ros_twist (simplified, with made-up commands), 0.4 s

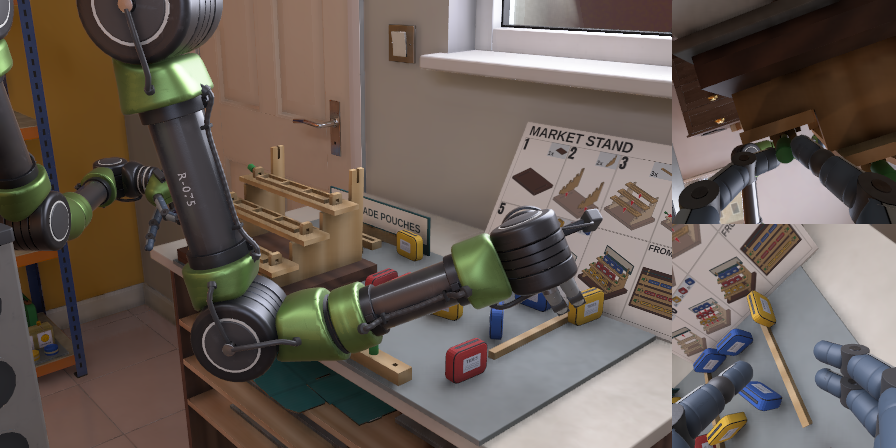R 477 -514 1010, 73 1 -68, -48 -70 -53, 45, tips 0 -32 146, 12 30 147, -12 30 147. L 482 241 951, -16 -92 -36, 87 -31 39, 52, tips 0 13 145, 12 -103 128, -12 -9 146. Base. Camera -421 -873 1419, 73 60 -33, 63 -78 -3

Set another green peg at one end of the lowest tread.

right_twist: {linear: {x: 0.000, y: -0.002, z: -0.001}, angular: {x: 0.00, y: 0.00, z: 0.00}}
right_gripper: {position: 0.045}
right_thumb: {thumb_x: 0.000, thumb_y: 0.000, thumb_z: 0.000}
right_index: {index_x: 0.000, index_y: 0.000, index_z: 0.000}
right_middle: {middle_x: 0.000, middle_y: 0.000, middle_z: 0.000}
left_twist: {linear: {x: 0.004, y: 0.027, z: -0.003}, angular: {x: 0.00, y: 0.00, z: 0.00}}
left_gripper: {position: 0.039}
left_thumb: {thumb_x: 0.000, thumb_y: 0.021, thumb_z: 0.011}
left_index: {index_x: 0.000, index_y: 0.000, index_z: 0.000}
left_middle: {middle_x: 0.000, middle_y: -0.013, middle_z: 0.010}
cmd_vel: {linear: {x: 0.000, y: 0.000}, angular: {z: 0.000}}
